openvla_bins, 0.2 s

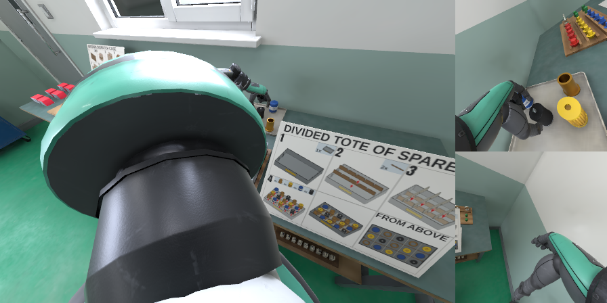R 462 167 -182, 9 64 76, 94 -31 15, 96, tips 15 -12 123, 21 106 124, 4 106 125, -13 107 122, -28 104 102. L 171 -231 783, 25 61 75, -97 18 18, 34, tips 15 -13 124, 15 -81 125, 7 -43 74, -10 -40 66, -21 -39 59. Base. Head 71 48. Camera 532, -8 -64 -76

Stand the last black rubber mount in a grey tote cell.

128 128 128 128 128 128 255 128 128 128 128 128 128 128 128 128 128 128 128 128 128 128 129 134 135 127 128 128 91 128 128 128 128 128 128 128 128 128 128 128 128 128 128 128 128 128 128 128 128
